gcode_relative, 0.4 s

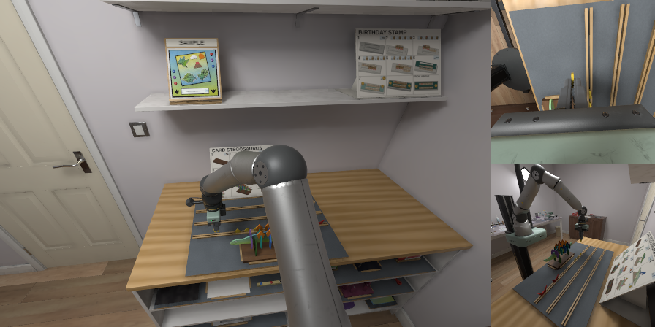R 547 199 951, 1 0 -100, 100 0 1, 3. Base. Camera 21 139 1603, 83 -10 -55, -12 -99 0

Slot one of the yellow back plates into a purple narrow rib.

G91 G1 X-43.8 Y-86.2 Z38.3 A0.0 B0.0 C0.0 S0.2
